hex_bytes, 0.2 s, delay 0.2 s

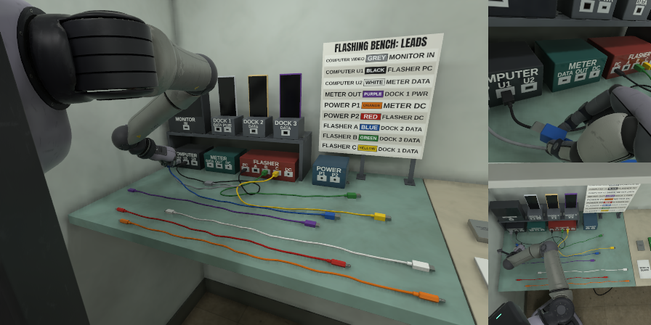R -271 295 876, -14 78 61, 97 0 23, 3, tips 13 28 105, 13 51 106, 6 38 53, -8 36 47. Base. Camera 362, -2 33 95, 100 5 0

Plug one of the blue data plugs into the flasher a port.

8508B37F96ED7FE958FFF800800800800800800800800800800800800800800800
